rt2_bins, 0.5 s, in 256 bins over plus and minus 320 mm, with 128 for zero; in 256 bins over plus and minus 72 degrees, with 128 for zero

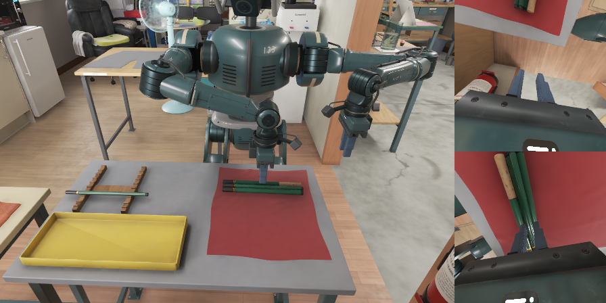R 374 55 57, 0 1 -100, 100 1 0, 15. L 321 299 135, -1 0 -100, -100 0 1, 26. Base. Camera 1064 -5 595, -84 -6 -55, -7 100 0

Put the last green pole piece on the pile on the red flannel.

0 136 76 134 127 128 128 181 128 128 128 128 128 128 196 128 128 128
